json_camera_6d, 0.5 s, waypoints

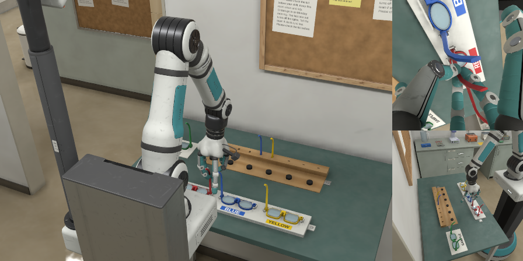R 48 149 1671, -8 89 45, -98 -16 13, 0, tips 0 -5 144, 89 -29 145, 5 7 147, -6 8 147, -95 -31 143. Base. Camera 1146, -5 -83 -55
{"arm": {"position": [0.048, 0.149, 1.671], "rotation": [-0.186, 0.429, -0.884, -0.979, -0.157, 0.130], "gripper": 0.000, "thumb": [0.000, -0.005, 0.144], "index": [0.089, -0.029, 0.145], "middle": [0.005, 0.007, 0.147], "ring": [-0.006, 0.008, 0.147], "little": [-0.095, -0.031, 0.143]}, "base": [0.000, 0.000, 0.000]}

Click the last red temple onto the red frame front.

{"arm": {"position": [0.047, 0.148, 1.669], "rotation": [-0.185, 0.427, -0.885, -0.979, -0.156, 0.130], "gripper": 0.017, "thumb": [-0.002, 0.017, 0.127], "index": [0.089, -0.029, 0.145], "middle": [-0.010, -0.014, 0.129], "ring": [0.009, -0.012, 0.129], "little": [-0.100, -0.032, 0.140]}, "base": [0.000, 0.000, 0.000]}
